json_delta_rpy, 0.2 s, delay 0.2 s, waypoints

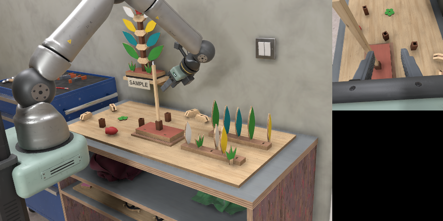R 556 -47 208, 1 77 -64, 100 -1 0, 46. Base. Camera -467 -944 593, 70 63 -33, 65 -76 -8

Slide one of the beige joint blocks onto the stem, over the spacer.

{"arm": {"position": {"x": 36.5, "y": 48.7, "z": 75.9}, "rotation": {"roll": -0.1, "pitch": 0.4, "yaw": 0.2}}}
